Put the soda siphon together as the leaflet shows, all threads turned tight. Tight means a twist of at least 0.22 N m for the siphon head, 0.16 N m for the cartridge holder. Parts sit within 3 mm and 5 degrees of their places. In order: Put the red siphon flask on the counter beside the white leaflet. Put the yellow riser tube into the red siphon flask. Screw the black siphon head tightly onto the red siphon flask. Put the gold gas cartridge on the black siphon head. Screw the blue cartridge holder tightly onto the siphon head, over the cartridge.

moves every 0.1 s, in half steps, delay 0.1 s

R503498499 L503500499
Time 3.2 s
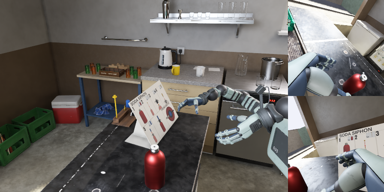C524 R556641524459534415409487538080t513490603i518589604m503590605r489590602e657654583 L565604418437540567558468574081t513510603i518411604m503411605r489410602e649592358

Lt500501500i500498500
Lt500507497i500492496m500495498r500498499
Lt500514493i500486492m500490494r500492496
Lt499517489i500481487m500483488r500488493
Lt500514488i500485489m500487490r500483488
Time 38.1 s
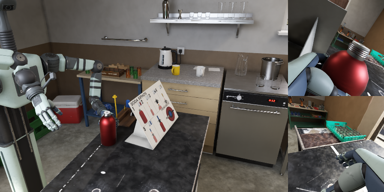C524 R417603436552584514526500403080t513490603i518589604m503590605r489590602e333537427 L442667534496525403400497503081t512506604i517407601m503407604r489408601e416604615

L494496498
Lt502469501i501512503m500513501r501510503
hold
hold
L498500499
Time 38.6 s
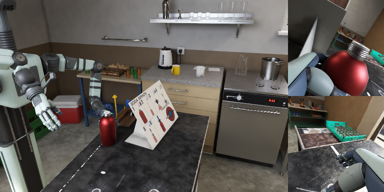C524 R417603436552584514526500403080t513490603i518589604m503590605r489590602e333537427 L442667533496525403400497503081t512506604i517407601m502407603r489409602e416604615

hold
L497500501
hold
hold
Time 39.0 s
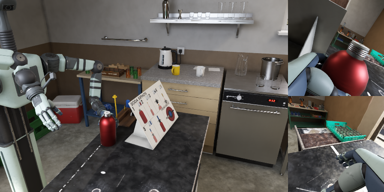C524 R417603436552584514526500403080t513490603i518589604m503590605r489590602e333537427 L442667533496524403400497503081t513506604i517407601m502407603r489409602e416605615

L496498499
hold
hold
L497500501
L497502501
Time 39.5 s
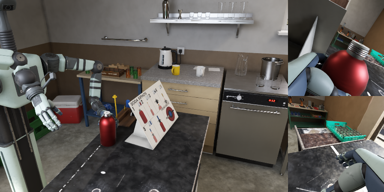C524 R417603436552584514526500403080t513490603i518589604m503590605r489590602e333537427 L442667533496525403400497503081t513506604i517407601m502407603r489409602e416605615

Lt499469501r501509502
hold
hold
Lt498477502i500509502m500510501r500507502
Lt499492502i500503501m500503501r500502501
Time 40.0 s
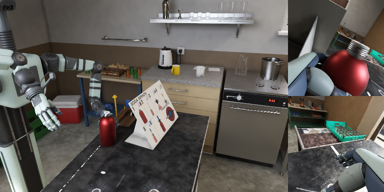C524 R416603436552584514526500403080t513490603i518589604m503590605r489590602e334537427 L441668533496525403400497503081t514507604i518407601m503407603r489409602e416605614

L500498500t500501500i500499500m500499500r500499500
hold
Li500499499m500499499r500499499
Lt500499501i500499499m500499499r500499499
Lt500501500i500496498m500497498r500497498
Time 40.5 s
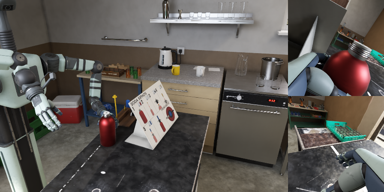C524 R417603436552584514526500403080t513490603i518589604m503590605r489590602e334537427 L442668533496525403400497503081t514510603i518406600m503406603r489408601e416605614

Lt500506498i500492495m500493496r500494496
Lt500513493i500488492m500491494r500492495
L497498501t501518488i500489492m500489492r500492495
L495490519501500498500t501519485m500490492r500492494
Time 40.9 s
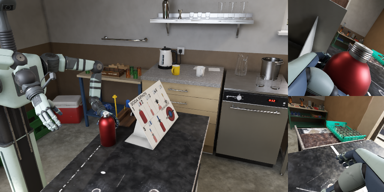C524 R417603436552584514526500403080t513490603i518589604m503590605r489590602e334537427 L442668533496525403400497503081t513519599i518395594m503398598r489401597e416605615

L495482541501500496500t499510490r500490492
L494470560501500496500t499504495e466468553
L495462569501500496500i500499499
L495462556
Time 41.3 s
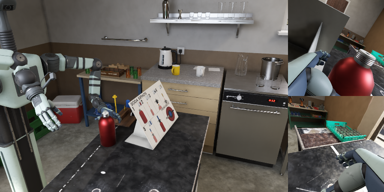C524 R417603435552584514526500403080t513490603i518589604m503590605r489590602e333537427 L441663543497526403400499503081t513531589i518391590m503390591r489390589e409598625

L498468538
L499482519
hold
hold
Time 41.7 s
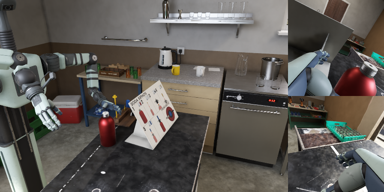C524 R416603436552584514526500403080t513490603i518589604m503590605r489590602e334537427 L441658550497526403400500503081t513531589i518390590m503390591r489389588e404594631

hold
hold
Lt500498502i499503503m500506502r500501500
Lt500493507i497509508m500532506r500520508
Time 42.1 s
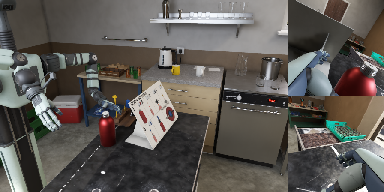C524 R417603436552584514526500403080t513490603i518589604m503590605r489590602e334537427 L441658550497526403400500503081t513531589i518390590m503390591r489390588e404594631

Lt500486511i496516512m501561492r500557502
Lt500483511i496518511m502562472r502568480
Lt502486508m502540466r503552460
Lt501492504
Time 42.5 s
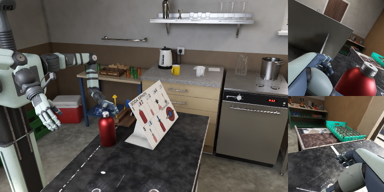C524 R417603436552584514526500403080t513490603i518589604m503590605r489590602e334537427 L441658550497526403400500503073t513517600i513407602m504456577r490454582e404594631

Lt500496502m501504492
Lm500501498r500501495
Lt499499500r500500498
Rt500497499i500504498m500501499
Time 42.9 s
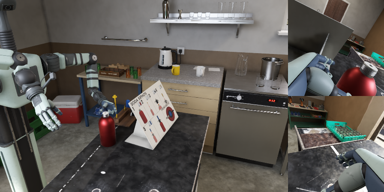C524 R417603436552584514526500403080t513490603i518589604m503590605r489590602e334537427 L441658550497526403400500503061t513511603i513411604m505463563r492466556e404594631

Rt500490495i500511494m500507496r500504498
Rt500484491i500515491m500515491r500511494
Rt499484488i500519486m500516489r500514491
Rt499489490i500514489r500514490
